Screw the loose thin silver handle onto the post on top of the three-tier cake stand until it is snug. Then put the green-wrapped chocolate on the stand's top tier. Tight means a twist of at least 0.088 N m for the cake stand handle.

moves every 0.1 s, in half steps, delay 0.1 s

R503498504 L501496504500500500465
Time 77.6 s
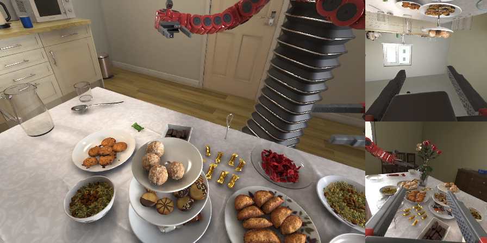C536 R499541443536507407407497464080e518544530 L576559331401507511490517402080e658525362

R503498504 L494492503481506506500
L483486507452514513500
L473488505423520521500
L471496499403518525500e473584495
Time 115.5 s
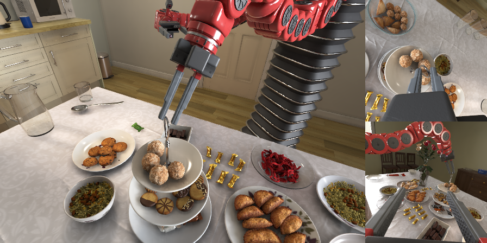C536 R499541444536507407407497464080e518544530 L494556326461585463408463512016e555514384

L504498501448614451500
L504498501448612453500e514488487
L502498500448612453500
L502496500448614453500
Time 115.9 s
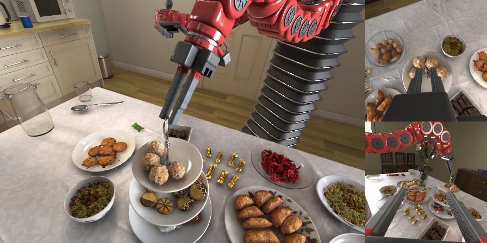C536 R499541444536507407407497464080e518544530 L494557326461585464436504577015e557514382

L502496502448614451500
L502496502448614451500
L502496502448614453500
L504496501448614453500e514458489
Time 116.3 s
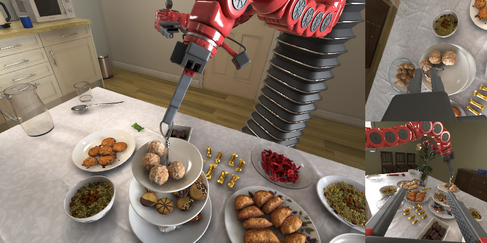C536 R499541444536507407407497464080e518544530 L494557326461585464507542591015e560509380

L504496501448614453500e509472492
Re496502501 L505498503448614453500e500492498
Re496498501 L503496504448614453500e498492500
L503498504448614451500e498496498
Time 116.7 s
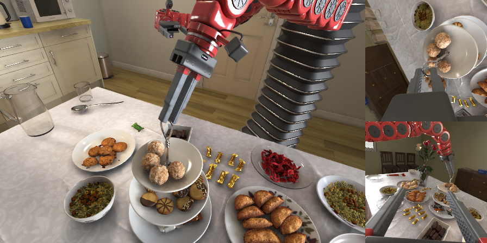C536 R499541444536507407407497464080e518544530 L494557326461585464573552545016e562504379

L502498502446614451500e494496503
Re494502501 L502498502450606455528e496492501
L504498501465574468500
hold
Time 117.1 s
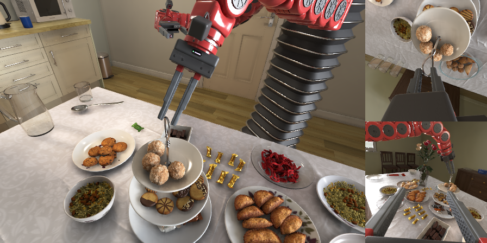C536 R499541444536507407407497464080e518545530 L494557326461585464591529470016e562504379

hold
hold
L501498504
L501498504503494504500
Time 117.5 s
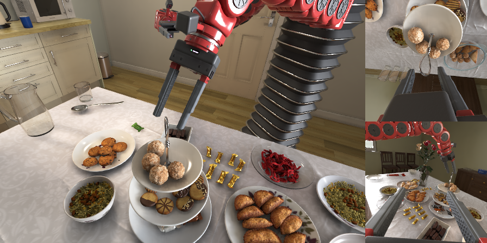C536 R499541444536507407407497464080e518545530 L495556326461585464587520454044e563503378

L501498504518462517500
L502498502535424532500
L500498502547398544500
L502496502552388547500
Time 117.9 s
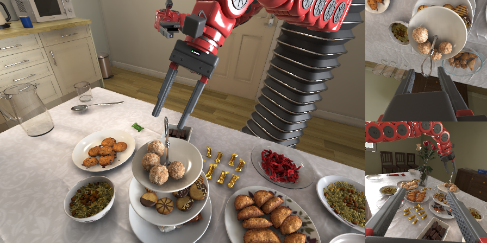C536 R499541444536507407407497464080e518545530 L494557326461585464592531475044e562506379

L501498504552386547500
L502496502552386547500
L502498502552386547500
L504498501552386547500
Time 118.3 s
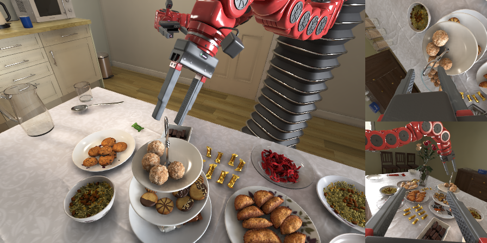C536 R499541444536507407407497464080e518545530 L494556326461585464569553549044e559512381

L502496502552386547500
L500496500552386547500
L500496502552386547500
L502496502552386547500
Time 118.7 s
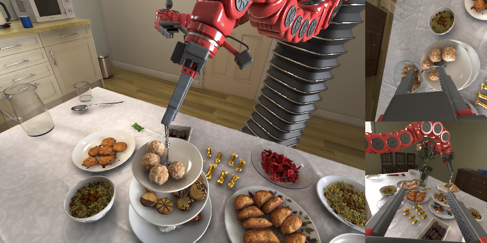C536 R499541444536507407407497464080e518545530 L494557326461585464501539592044e556514382

L502496502552386549500
L502498502552386549500
L502498502552386547500
L500496502552386547500
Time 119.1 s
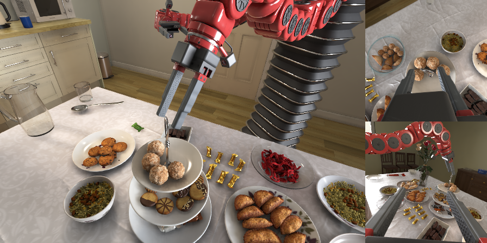C536 R499541444536507407407497464080e518545530 L494557326461585464432500574044e555514384

L502496502552386547500
L502496502552386549500
L502498502552386547500e491480514
Re496498503 L504500501552386547500
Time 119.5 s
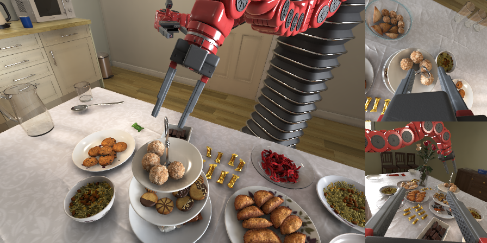C536 R499541444536507407407497464080e518545530 L494556326461585464408461507044e554511386

L502498502552386547500
L500492502550386549500
Re496500499 L503498506552386549500e492468512
L503500504552388547500e495480505
